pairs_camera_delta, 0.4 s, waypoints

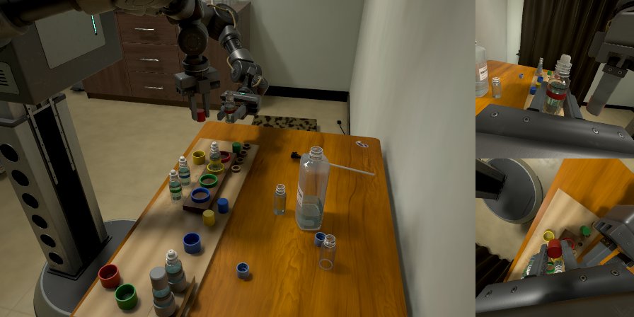R -104 -125 988, 3 83 55, 87 -29 40, 25. L -28 -113 957, -39 51 -77, -92 -20 33, 29. Base. Camera 590, -2 -84 -55

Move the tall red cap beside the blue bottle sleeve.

R: position x=+28 y=-19 z=-97 rotation rx=-0.4 ry=-22.1 rz=-14.0 grip=-16 | L: position x=-32 y=+43 z=-65 rotation rx=+0.1 ry=-0.1 rz=-0.2 grip=-10 | base forward=+0 left=+0 turn_left=+0.0
